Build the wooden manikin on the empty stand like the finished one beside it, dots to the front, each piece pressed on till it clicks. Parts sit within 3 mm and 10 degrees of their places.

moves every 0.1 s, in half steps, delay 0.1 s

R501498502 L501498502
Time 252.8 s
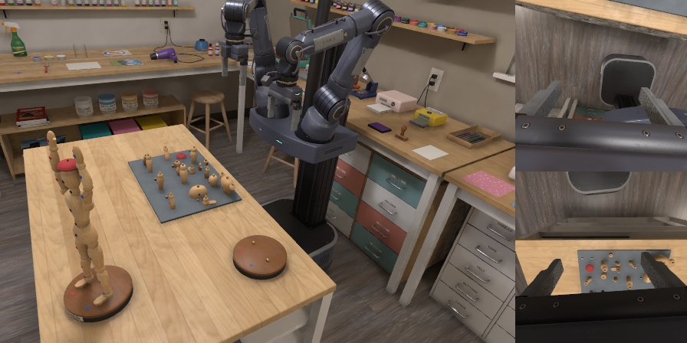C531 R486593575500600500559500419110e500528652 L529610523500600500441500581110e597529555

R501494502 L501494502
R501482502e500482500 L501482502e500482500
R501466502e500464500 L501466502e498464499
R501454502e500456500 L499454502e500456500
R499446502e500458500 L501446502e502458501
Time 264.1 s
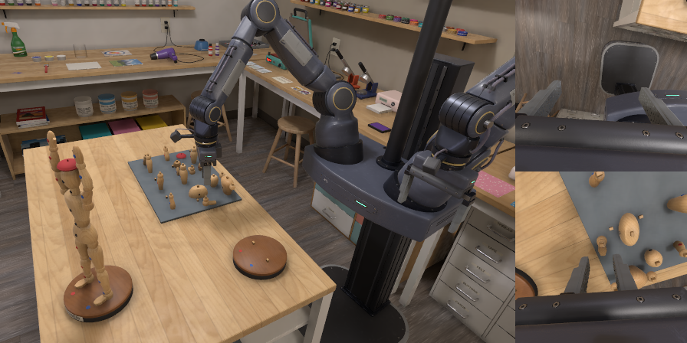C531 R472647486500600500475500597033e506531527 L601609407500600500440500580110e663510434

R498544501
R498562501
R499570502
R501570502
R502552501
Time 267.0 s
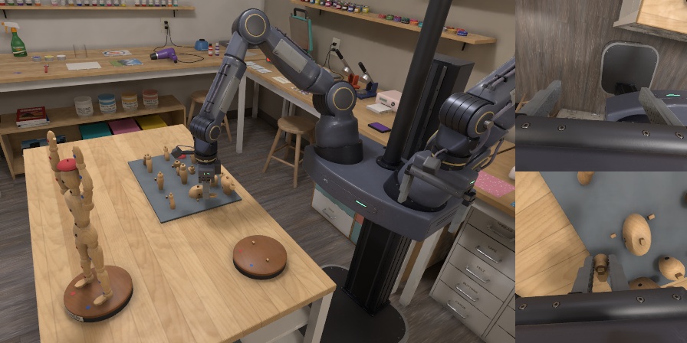C531 R472660485500600500488500599020e500538521 L601609407500600500440500580110e663510434

R520476481500536500500
R520482479500536500500
R519486476500536500500
R521486477500538500500e517484467
R520488479500536500500
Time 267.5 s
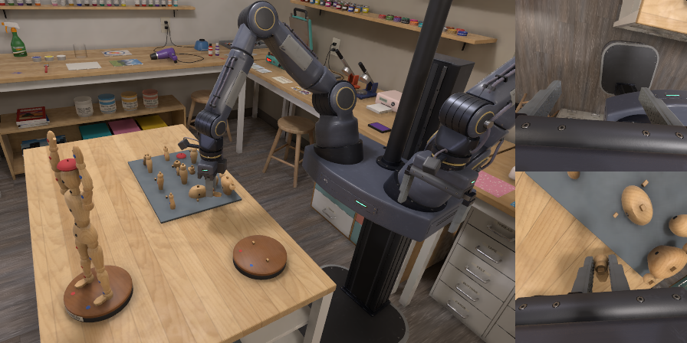C531 R477655479500600500523500597020e505533516 L601609407500600500440500580110e663510434

R519490478500536500500
R519490478500538500500
R520492479500536500500
R520494479500534500500
R520494479500536500500
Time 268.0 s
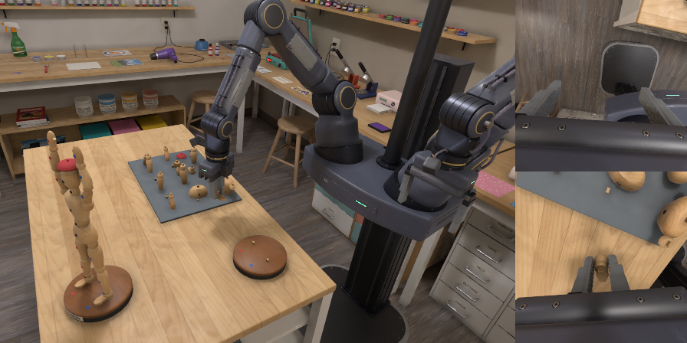C531 R482652473500600500555500584020e509529509 L601609407500600500440500580110e662509434

R519494478500536500500
R519494478500536500500
R519496478500536500500
R520496481500536500500
R520496481500536500500
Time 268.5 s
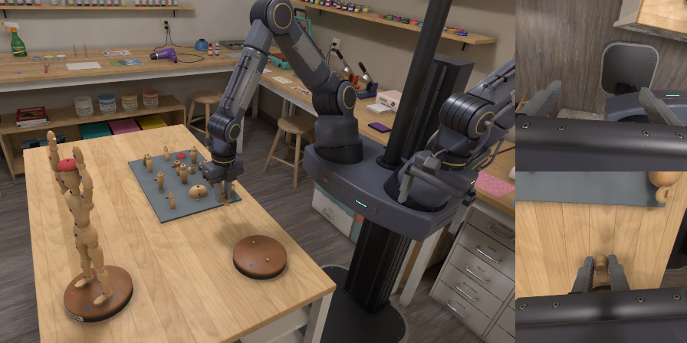C531 R487651467500600500580500560020e514527502 L601609407500600500440500580110e662509434

R518496480500538500500
R519496478500536500500
R519496478500536500500
R519498478500536500500
R518500480500536500500
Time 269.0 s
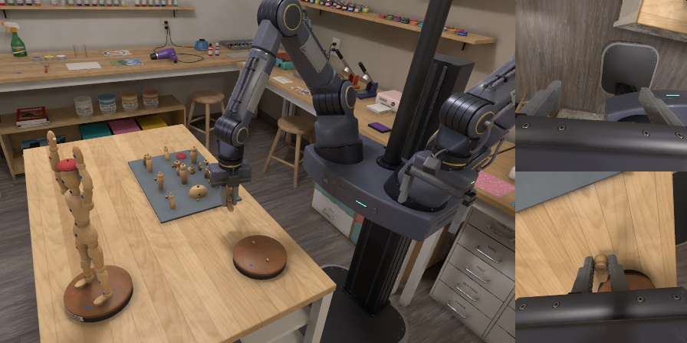C531 R492650461500600500596500528020e518526495 L601609407500600500440500580110e662509434

R520498481500536500500
R518498480499536502500
R519500478499536502500
R520500479500536500500
R520500479498536499500
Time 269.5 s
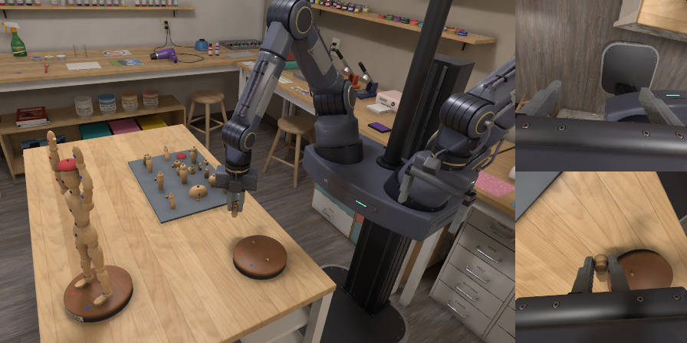C531 R497650455500600500600500493020e524526487 L602609407500600500440500580110e662509434

R518500480498536499500
R520502479500536500500
R520502479500536500500
R521502477500536500500e529506469
R521504477500536500500
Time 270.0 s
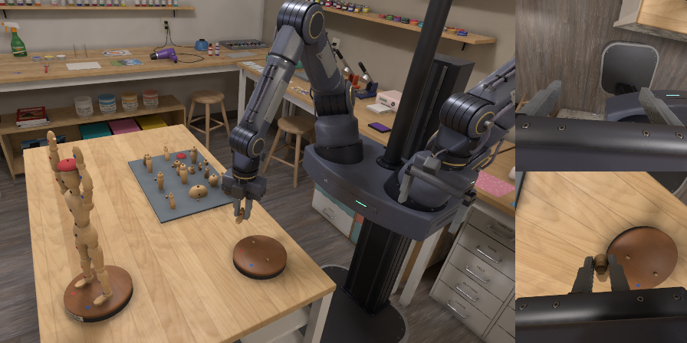C531 R502651448500600500591500459020e530526481 L602609407500600500440500580110e662509434

R521504477500536500500
R521506477500536500500
R521510477500536500500
R519514478500536500500
R519518478498534499500
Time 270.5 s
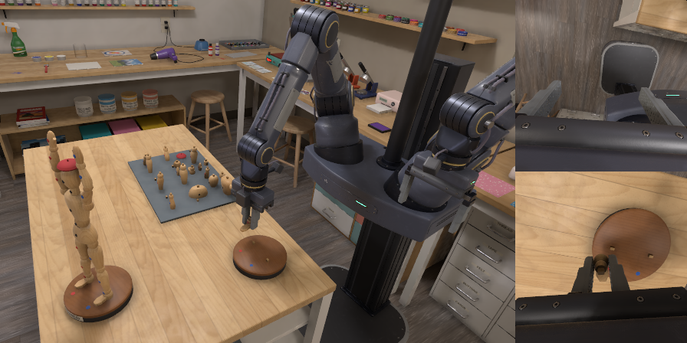C531 R508653441500600500572500430020e538529472 L602609407500600500440500580110e663510434

R515520483498532499500
R508520492500526500500
R504512499500514500500
R501504502
hold
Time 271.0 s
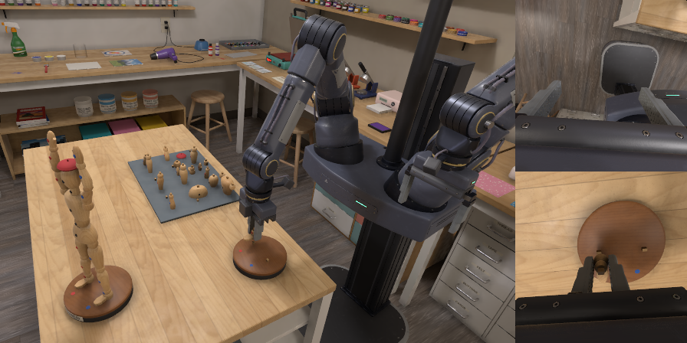C531 R511658437500600500552500414020e541533466 L602609407500600500440500580110e663510434

hold
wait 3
R499498504
hold
hold
R501500502
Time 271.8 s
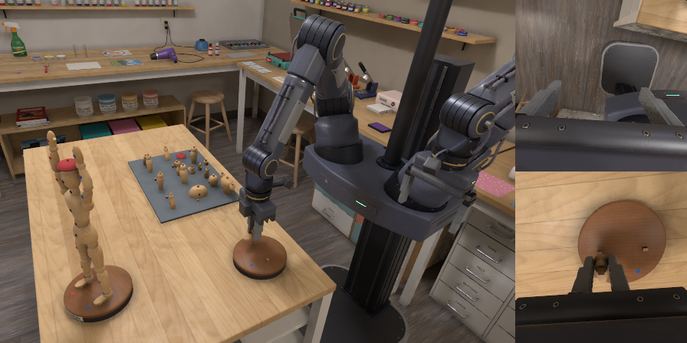C531 R510658438500600500552500414020e541533467 L602609407500600500440500580110e663510434

hold
R501502502
R501506504
R501510504
R501514504500502500500
R501514504
R501512502
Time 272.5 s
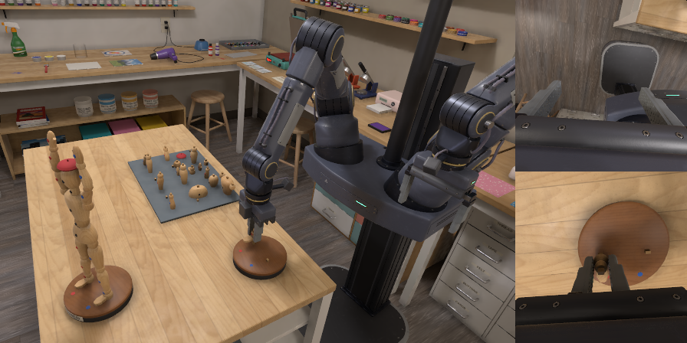C531 R511660438500600500551500414020e540534466 L602609407500600500440500580110e663510434

R501510502
R501508502
R501508502
R499508502
R499510502
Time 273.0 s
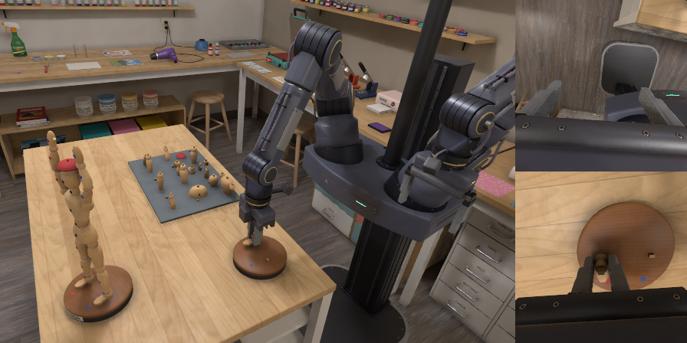C531 R511663438500600500551500414020e539536464 L602609407500600500440500580110e663510434

R501510502
R501508502
hold
hold
hold
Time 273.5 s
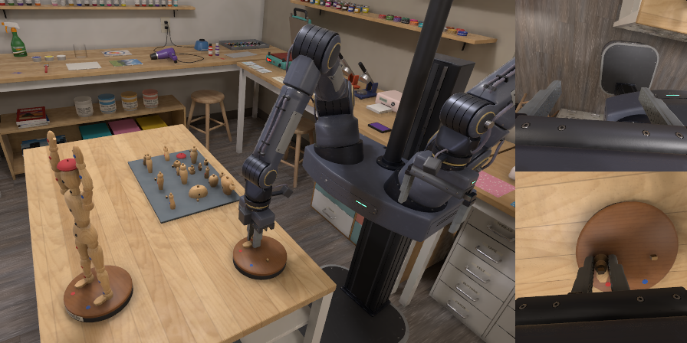C531 R511665438500600500551500414020e538538464 L602609407500600500440500580110e662510434

R501510502
R501514502
R501516502
R501518502
R501518502
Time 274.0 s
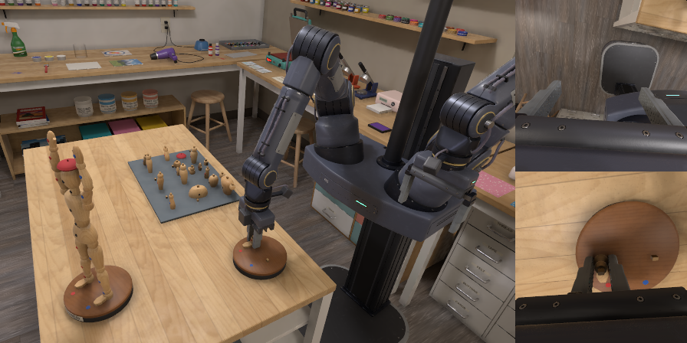C531 R510666438500600500551500414020e538538463 L602609407500600500440500580110e662509434

hold
hold
R503504503
R503496503
hold
hold
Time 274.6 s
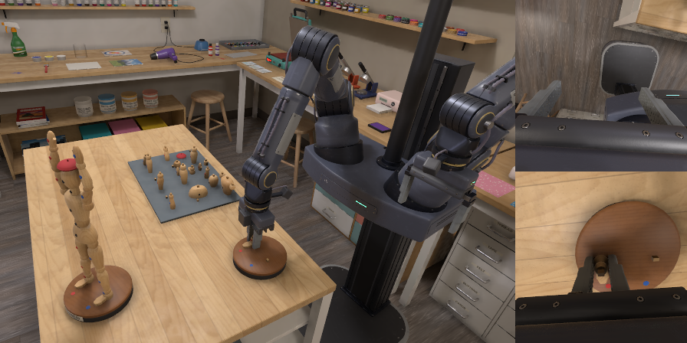C531 R510666438500600500551500414020e538538463 L601609407500600500440500580110e662510434

hold
hold
R503496503500500500517
hold
hold
hold
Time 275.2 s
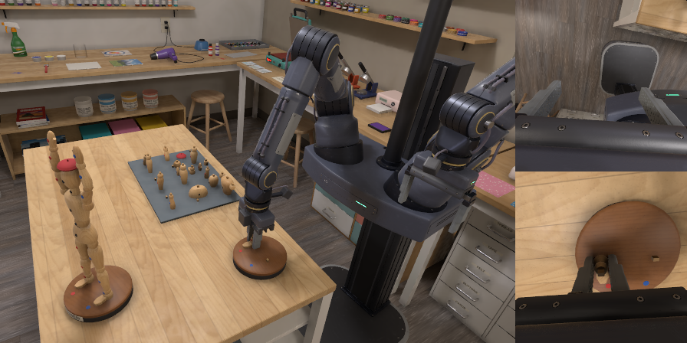C531 R511666438500600500551500414024e538538463 L601609407500600500440500580110e663510434

R499496502
hold
hold
hold
R501488502
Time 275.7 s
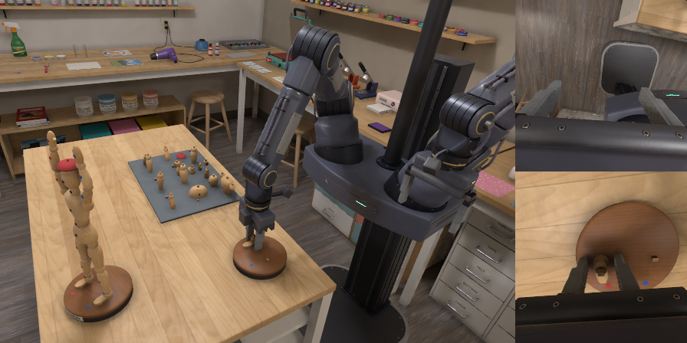C531 R511666438500600500551500414037e538538464 L602609407500600500440500580110e663510434

R499476502
R496458507500496500500
R493444517500492500500
R479440540500488500500
R464444563500486500500
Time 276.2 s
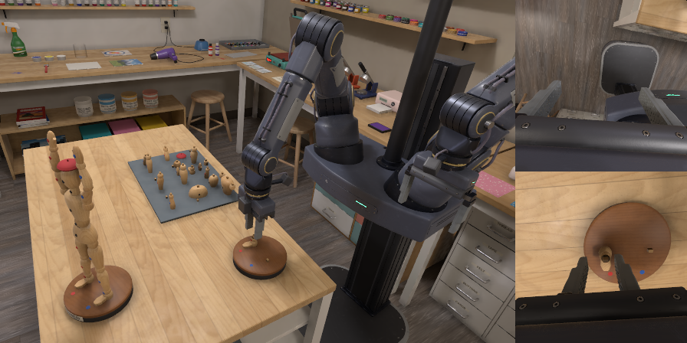C531 R509656441500600500554500416037e539532468 L602609407500600500440500580110e663510434

R453454580500482500500
R451466586500480500500e470470562
R448472589500480500500
R448478589502480501500
R446482591502478501500
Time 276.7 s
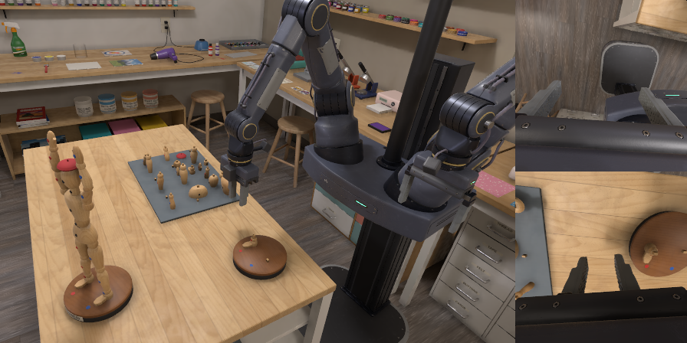C531 R496645463500600500568500427037e532522486 L602609407500600500440500580110e662510434

R446484591500478500500
R448486589500478500500
R448488591500478500500
R448492589500478500500
R446494589502478501500
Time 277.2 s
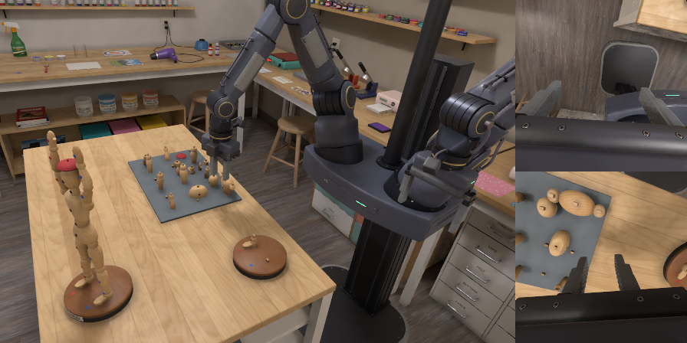C531 R481642487500600500582500443037e523519505 L601609407500600500440500580110e663510434

R446494589502478501500
R448496591500478500500
R448498589500478500500
R447500593499478502500
R448504589499480502500e475522539
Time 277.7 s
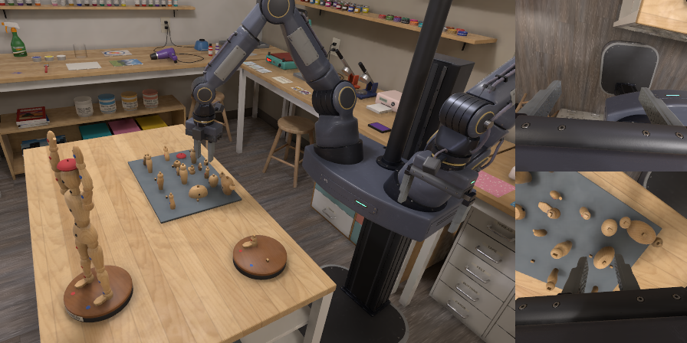C531 R466641512500600500592500462037e515522520 L601609407500600500440500580110e662510434

R450510582500482500500
R457516573500486500500
R467518559499488502500
R482518536502492501500
R490518520502496501500
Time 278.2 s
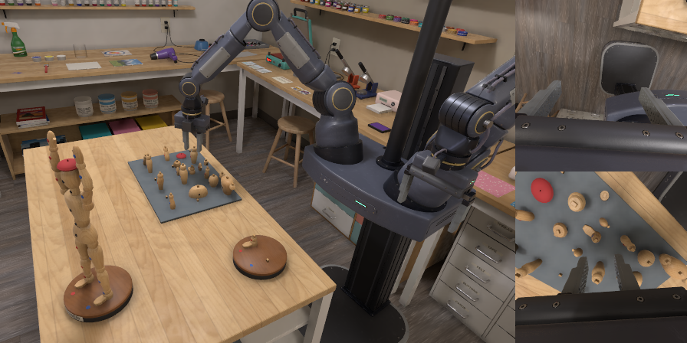C531 R454645531500600500597500475037e508529530 L601609407500600500440500580110e663510434

R496512507
hold
hold
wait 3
R504496499
hold
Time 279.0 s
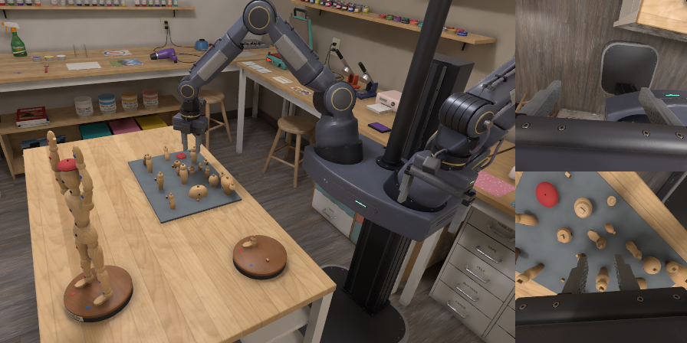C531 R453647533500600500597500476037e506531531 L601609407500600500440500580110e663510434

R502498499
hold
hold
R502508501
R501522502
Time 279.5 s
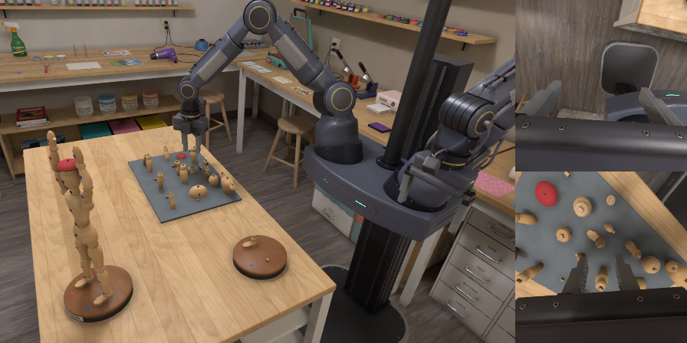C531 R453647533500600500597500476037e506531531 L601609407500600500440500580110e663510434

R501540502500502500500
R499556502498506501500
R501564502
R501562502500502500500
R502546501
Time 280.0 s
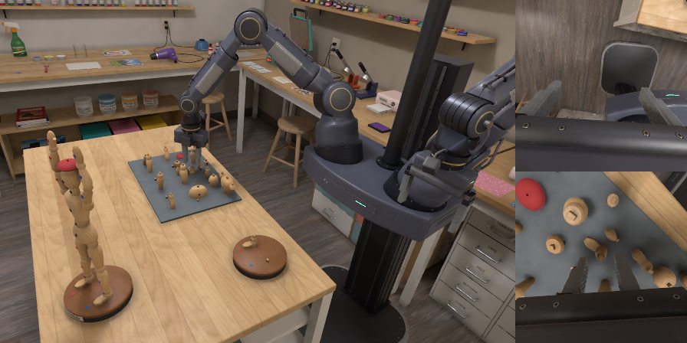C531 R453661533500600499596500474037e500538531 L601609407500600500440500580110e663510434

R502530499
R502512501
hold
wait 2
R504498501500502500463
hold
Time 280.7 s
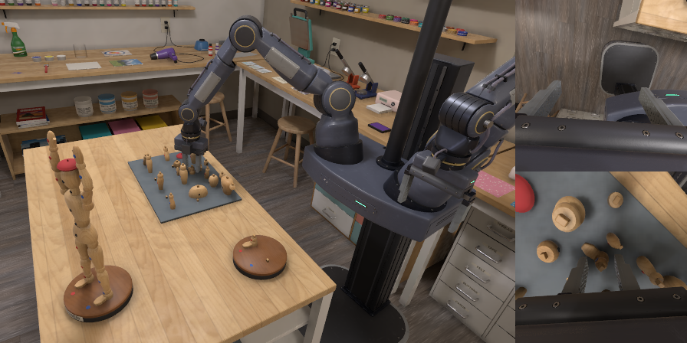C531 R453667533500600500596500473037e497544530 L601609407500600500440500580110e663510434

R502498501
hold
hold
hold
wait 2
R502488501
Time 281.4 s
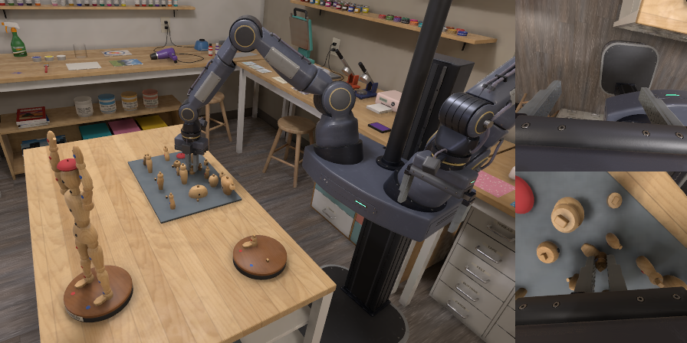C531 R453667533500600500596500473015e497544530 L601609407500600500440500580110e663510434

R502474499500498500500
R506458493500494500500
R513448483500490500500
R528448458500484500500
R543456435500476500500
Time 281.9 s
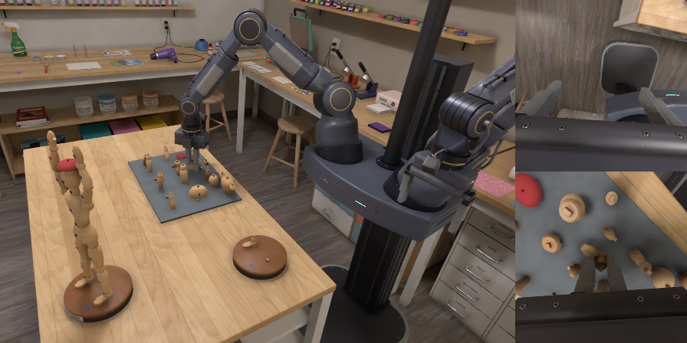C531 R454659531500600500597500477015e501537530 L601609407500600500440500580110e663510434

R551466423500470500500
R555476416500468500500e530466461
R555482414500468500500
R555484414500466500500
R557488414500464500500
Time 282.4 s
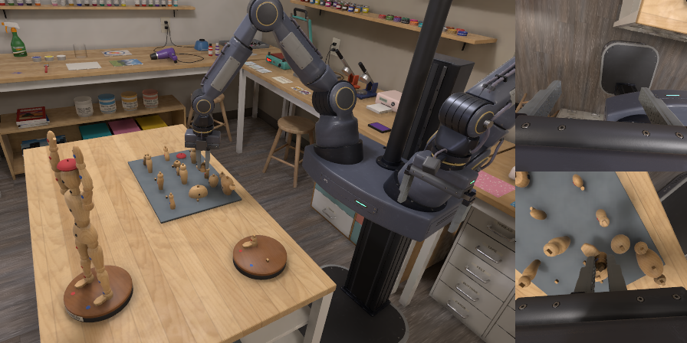C531 R467651510500600500600500504015e510527521 L601609407500600500440500580110e662510434

R557490416500464500500
R554492418498464499500
R555494416499464498500
R554494418500464500500
R554494419500464500500
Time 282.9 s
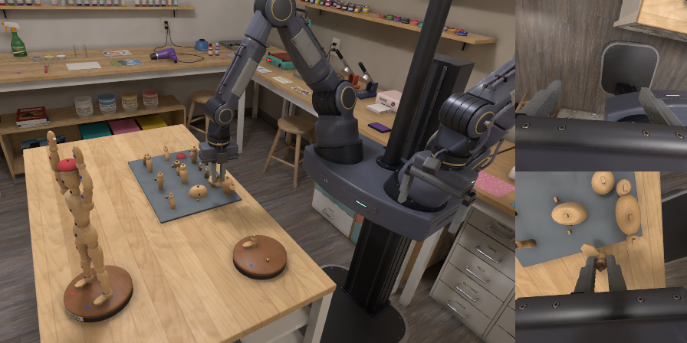C531 R482648486500600500593500538015e515523511 L601609407500600500440500580110e662510434

R553496421498466499500
R554498418498464499500e518502449
R552498419500464500500e521504448
R555500414500464500500
R555502416500466500500
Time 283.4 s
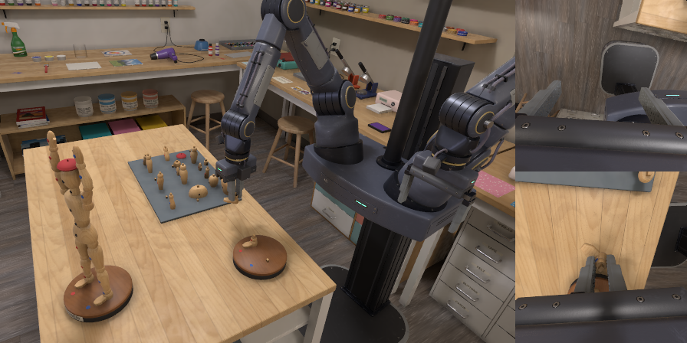C531 R497648463500600500574500567015e521523498 L601609407500600500440500580110e662510434

R555502416498464499500
R557504414498464499500
R557506414498466499500
R554508418500468500500
R551512421500472500500
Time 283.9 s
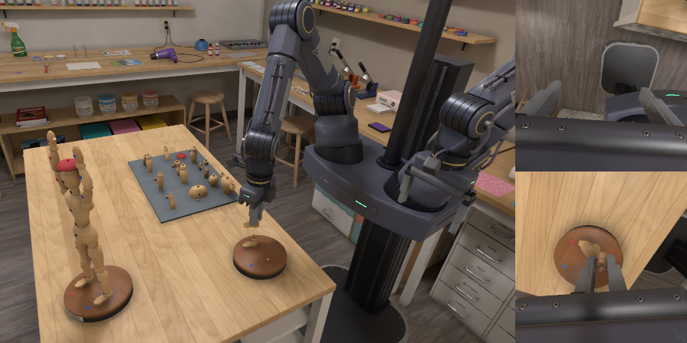C531 R512649439501600500548500588015e525527484 L602609407500600500440500580110e663510434

R544516431498476499500
R536520444498480499500
R524520465500486500500
R513518483500492500500
R505510495
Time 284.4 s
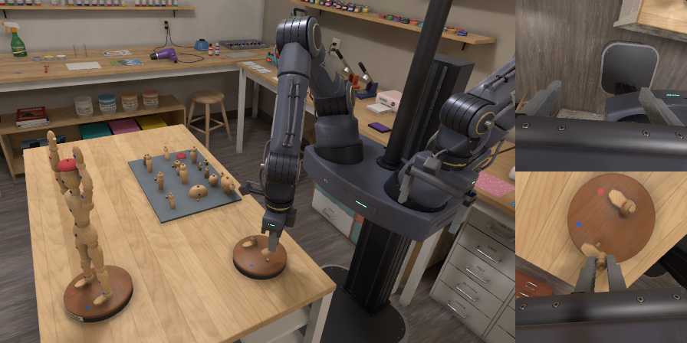C531 R523654422501600501528499596015e529535472 L602609407500600500440500580110e663510434

R502504501
hold
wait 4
R499498504
hold
hold
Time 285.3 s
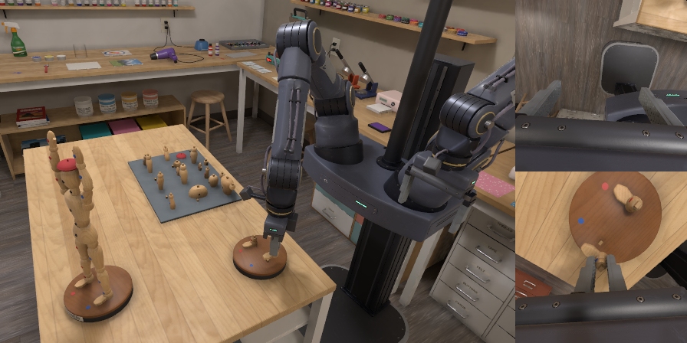C531 R524655421501600500527500596015e528536471 L602609407500600500440500580110e663510434

hold
R493504504499500502500
R485508508
R483512508499500502500
R486514506
R493514504
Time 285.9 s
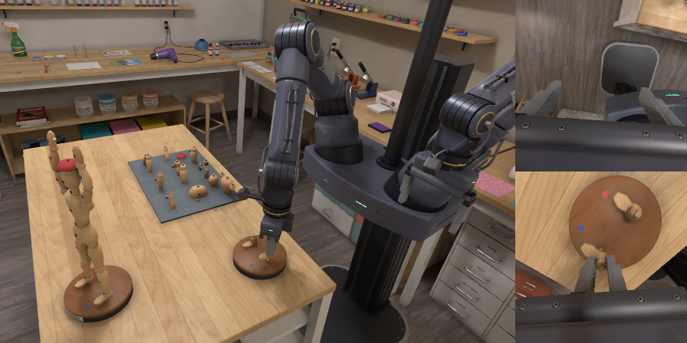C531 R521657422500600500527500596015e527537471 L602609407500600500440500580110e663510434

R497512503
R499508504
R499506502
R499508502
R499508502
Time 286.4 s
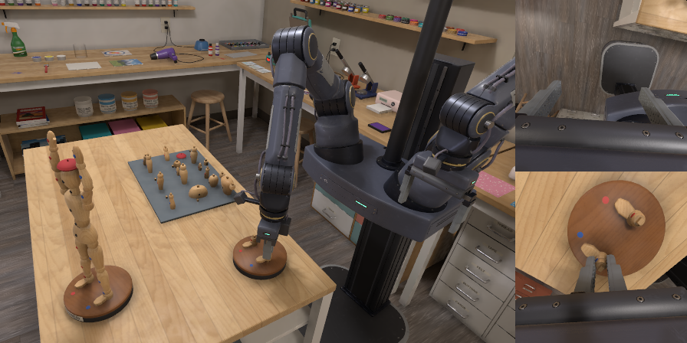C531 R520661423499600500527500596015e526539470 L602609407500600500440500580110e663510434

R501510502
R501512502
hold
hold
hold
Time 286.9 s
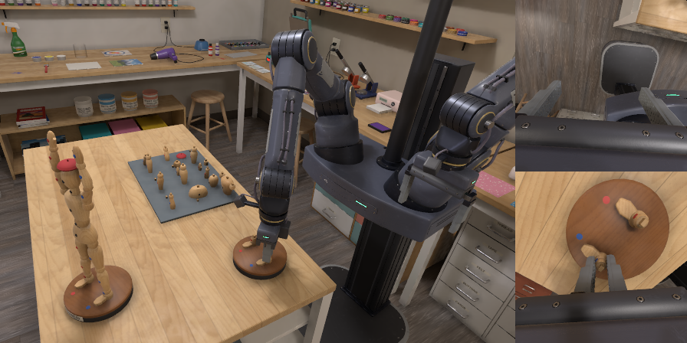C531 R520663423499600500527500596015e526541469 L602609407500600500440500580110e663510434

R501508502
R501512502
R501516502
R499518502
R499518504
hold
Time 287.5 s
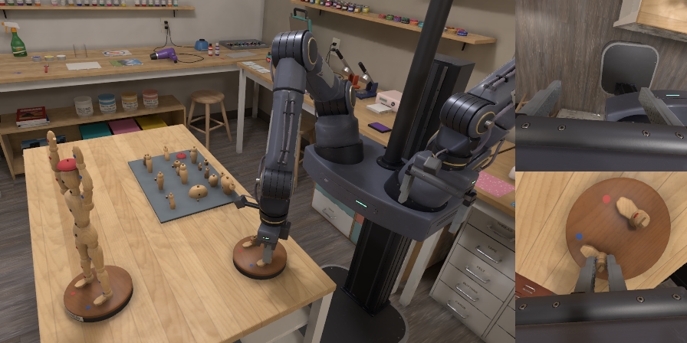C531 R520663422499600500527500596015e526541468 L602609407500600500440500580110e662510434

hold
R499506504
R499496504e509494498
R499494504e509494498
Re502496501
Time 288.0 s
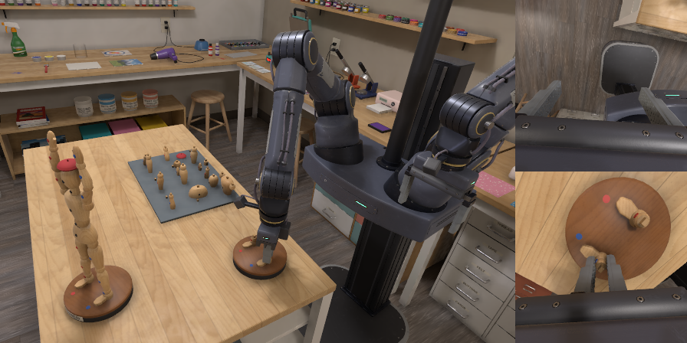C531 R520663422500600500527500596015e527541468 L602609406500600500440500580110e663510434

hold
hold
R499494502499500502517
hold
hold
hold
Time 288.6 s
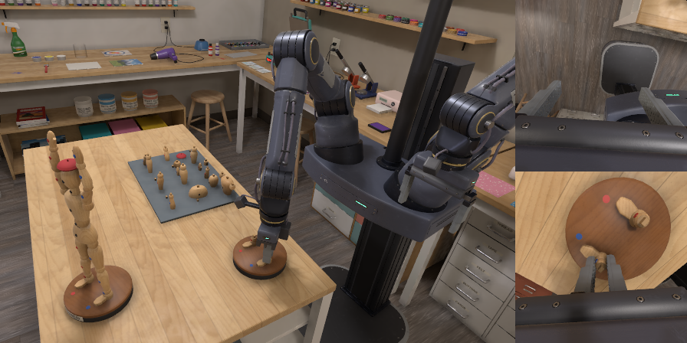C531 R520663422499600500527501596015e527541468 L602609407500600500440500580110e663510434

hold
hold
hold
hold
R501488502500500500507
R499474504
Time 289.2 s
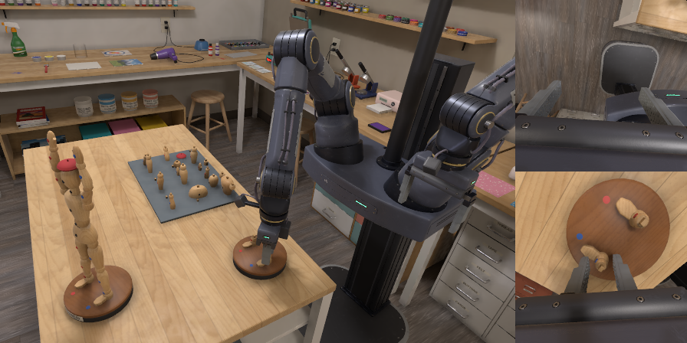C531 R520663423499600500527501596032e527540468 L602609407500600500440500580110e663510434

R490458512500504500500
R477448525500508500500
R455446543500512500500
R438452559501514498500
R427462569501518498500
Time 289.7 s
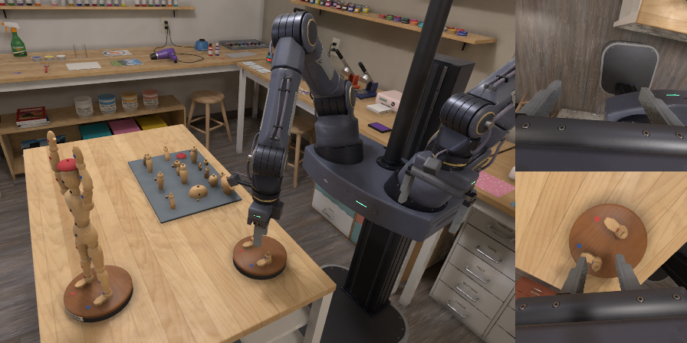C531 R512650429499600500534501594039e526533477 L602609407500600500440500580110e663510434

R426472573500518500500
R423476574500518500500
R423480574500518500500
R421484575500520500500
R421486575500520500500
